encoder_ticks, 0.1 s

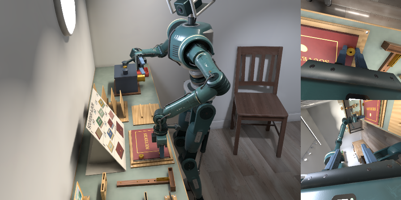R joints 23 49 -36 122 -56 57 25, 317 -44 281, -19 97 -16, 1 -16 -99, 60. L joints -51 81 17 104 75 -59 -169, 280 498 32, 0 0 -100, 4 100 0, 24. Torso joints 496. Base. Camera 402 1633 909, -6 -89 -45, -99 9 -5
2314,2602,1636,3431,1405,2701,2327,60,1466,2973,2241,3227,2900,1382,123,24,496,0,0,2048

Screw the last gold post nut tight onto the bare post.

2314,2602,1636,3432,1405,2701,2327,60,1478,2959,2240,3227,2896,1375,222,39,496,0,0,2048
